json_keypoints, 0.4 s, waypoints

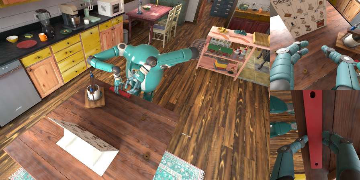R 321 -70 937, 0 11 -99, 100 1 0, 34, tips 0 -26 146, 12 25 147, -12 25 147. L 537 163 1239, 61 -36 -71, -50 -87 1, 34, tips 0 26 145, 12 -25 146, -12 -25 147. Base. Camera 1152 555 1898, -65 -36 -67, -51 86 3
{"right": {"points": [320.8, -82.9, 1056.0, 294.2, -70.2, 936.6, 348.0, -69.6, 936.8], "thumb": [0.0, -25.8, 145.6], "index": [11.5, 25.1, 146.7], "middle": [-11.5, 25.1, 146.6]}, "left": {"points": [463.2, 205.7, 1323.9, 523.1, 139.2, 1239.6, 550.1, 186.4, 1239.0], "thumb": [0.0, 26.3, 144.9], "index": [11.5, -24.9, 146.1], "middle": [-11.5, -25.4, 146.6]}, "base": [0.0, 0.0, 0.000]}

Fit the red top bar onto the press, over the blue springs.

{"right": {"points": [320.8, -82.9, 1055.9, 303.1, -70.1, 936.6, 339.3, -69.7, 936.7], "thumb": [0.0, 8.2, 128.6], "index": [11.5, -1.9, 136.7], "middle": [-11.5, -1.9, 136.6]}, "left": {"points": [463.0, 205.5, 1324.0, 522.9, 139.0, 1239.6, 550.0, 186.3, 1239.1], "thumb": [0.0, 26.4, 144.9], "index": [11.5, -25.0, 146.1], "middle": [-11.5, -26.0, 146.7]}, "base": [0.0, -0.1, 0.000]}
